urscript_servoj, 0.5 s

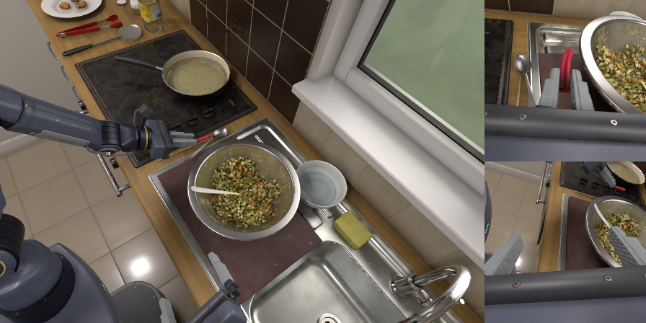R joints 7 1 0 118 47 67 43, 364 -102 238, 11 88 -47, 93 8 37, 110. L joints -9 22 -29 121 131 35 27, 560 255 134, 88 -23 -41, -21 -97 11, 14. Torso joints 535. Camera 356 -211 798, 36 41 -84, 81 -58 7
servoj([0.1308, 0.0237, 0.0069, 2.0573, 0.8176, 1.1744, 0.7426]) # right
rq_move(0) # right
servoj([-0.1564, 0.3810, -0.5063, 2.1061, 2.2836, 0.6079, 0.4730]) # left
rq_move(223) # left
set_torso([0.535])

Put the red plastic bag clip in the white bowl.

servoj([0.1389, 0.0457, 0.0000, 2.0308, 0.8123, 1.1780, 0.7030]) # right
rq_move(12) # right
servoj([-0.1498, 0.3209, -0.3714, 2.0910, 1.9276, 0.6986, 0.7248]) # left
rq_move(235) # left
